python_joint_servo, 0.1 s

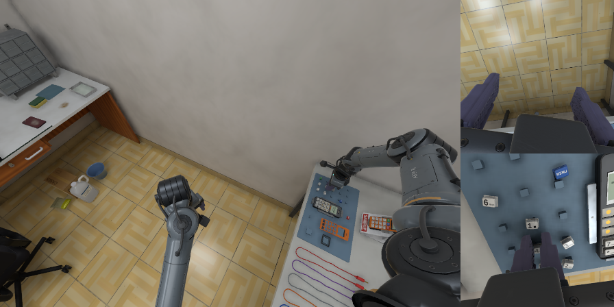R joints 39 75 -113 57 -17 20 -108, 184 -715 828, 0 0 -100, -30 95 0, 12. L joints 28 -13 -46 84 28 -115 21, 456 -81 1074, 0 0 -100, 0 -100 0, 94. Torso joints 607. Base. Camera 213 -49 1730, 43 -39 -82, -68 -74 0
right.servo_j([0.675, 1.315, -1.979, 1.000, -0.295, 0.352, -1.879])
right.gripper.move(0.012)
left.servo_j([0.482, -0.219, -0.795, 1.474, 0.480, -2.009, 0.358])
left.gripper.move(0.094)
torso.move(0.607)
base.move(0.000, 0.000, 0.000)

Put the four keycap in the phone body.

right.servo_j([0.685, 1.327, -1.978, 1.014, -0.304, 0.347, -1.886])
right.gripper.move(0.009)
